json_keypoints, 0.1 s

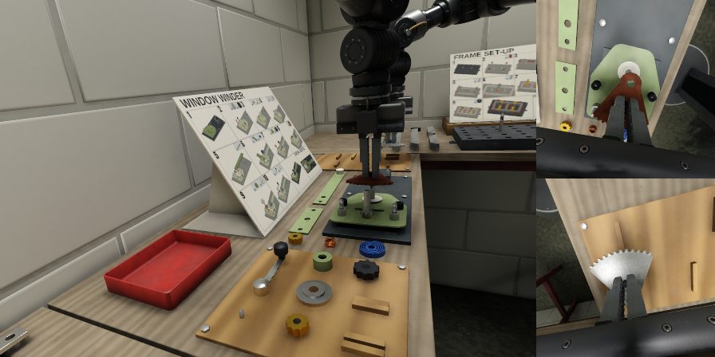R 484 -380 936, 0 0 -100, 98 20 0, 6. L 416 9 956, 0 0 -100, -98 -20 0, 6. Base. Camera 236 549 1126, 59 -75 -29, -80 -59 -11
{"right": {"points": [483.5, -379.8, 1056.5, 471.2, -382.4, 936.4, 496.6, -377.2, 936.5]}, "left": {"points": [416.1, 8.5, 1076.3, 403.3, 5.9, 956.3, 428.6, 11.1, 956.3]}, "base": [0.0, 0.0, 0.000]}

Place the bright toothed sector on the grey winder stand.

{"right": {"points": [475.1, -321.5, 1061.2, 464.9, -323.8, 941.3, 484.9, -319.7, 941.2]}, "left": {"points": [428.0, 24.7, 1108.1, 417.9, 22.8, 988.2, 437.5, 26.7, 988.1]}}
